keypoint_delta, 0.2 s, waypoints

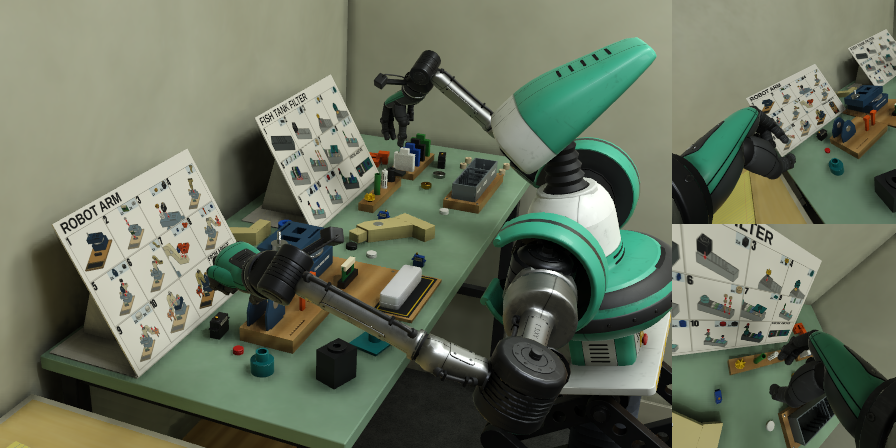R 154 720 2103, 1 100 -1, -39 1 92, 40, tips 15 19 124, 24 74 125, 6 75 126, -10 40 66, -22 39 59. L -125 675 1246, -5 85 52, 66 42 -62, 9, tips 15 -30 124, 15 -64 125, 6 -43 74, -9 -40 66, -21 -39 60. Base. Camera 910, 1 41 91, 100 -2 0

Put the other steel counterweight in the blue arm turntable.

R529517544490500494508499510t500500500i500500500m500500500l500500500 L500500500503501497497498503t500501501i500500500m500500500r500500500l500500500 B500500500
